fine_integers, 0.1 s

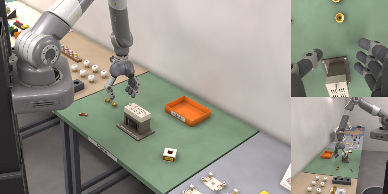R 419 349 116, 0 1 -100, 97 26 0, 72, tips 0 -48 176, 30 47 178, 0 47 178, -30 46 178. Base. Camera 63 -1297 1123, 24 82 -52, 97 -25 4
41920,34877,11605,-19141,-24889,-114,7233,0,-4838,17570,3034,4657,17814,0,4725,17826,-3034,4637,17765,0,0,0

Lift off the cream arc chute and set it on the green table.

43746,29341,14589,-17927,-25781,27,7412,0,-4946,17573,3034,4719,17807,0,4801,17828,-3034,4719,17766,-3,0,2
